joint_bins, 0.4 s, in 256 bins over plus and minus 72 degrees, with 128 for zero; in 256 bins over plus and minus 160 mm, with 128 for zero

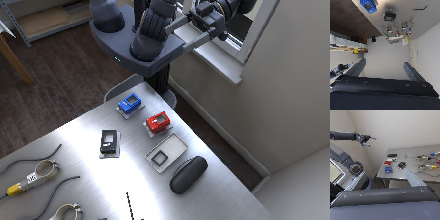R joints -16 13 -13 94 54 87 82, 393 -44 371, -17 93 -32, 98 14 -13, 110. L joints 33 -32 -44 111 43 86 61, 199 425 347, 89 -30 -33, 38 90 21, 110. Torso joints 477. Camera 586 715 712, -43 -34 -84, -69 72 6

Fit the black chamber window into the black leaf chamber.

128 128 128 128 128 128 128 255 114 135 124 129 120 109 85 255 128
